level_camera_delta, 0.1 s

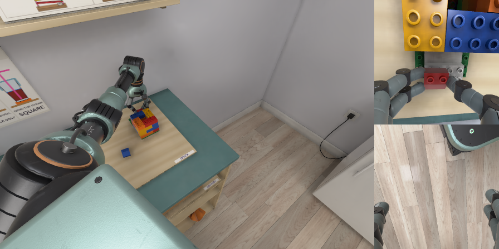R 382 855 -135, 0 100 0, -52 0 86, 126, tips 0 -75 146, 12 74 147, -12 74 147. L -245 600 652, -10 99 -8, -81 -13 -57, 27, tips 0 21 145, 12 -23 146, -12 -23 146. Base. Head 39 48. Camera 1463, 0 74 67, 100 0 0

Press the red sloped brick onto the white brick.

R500500500500500500500i500500500m500500500 L499500500500500500485t500483494i500515496m500515496 B500500500
